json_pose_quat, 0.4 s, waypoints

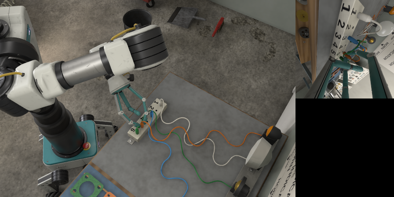R 392 -215 47, 32 -79 -52, 21 -48 85, 42, tips 0 53 154, 11 9 197, -11 10 197. Base. Camera 368 -678 935, 7 54 -84, 98 -20 -5
{"arm": {"position": [0.392, -0.215, 0.047], "rotation": [0.481, 0.855, 0.175, 0.090], "gripper": 0.042, "thumb": [0.000, 0.053, 0.154], "index": [0.011, 0.009, 0.197], "middle": [-0.011, 0.010, 0.197]}, "base": [0.000, 0.000, 0.000]}

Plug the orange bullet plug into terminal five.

{"arm": {"position": [0.394, -0.219, 0.062], "rotation": [0.460, 0.866, 0.175, 0.091], "gripper": 0.036, "thumb": [0.000, 0.053, 0.155], "index": [0.007, 0.008, 0.196], "middle": [-0.008, 0.008, 0.196]}}
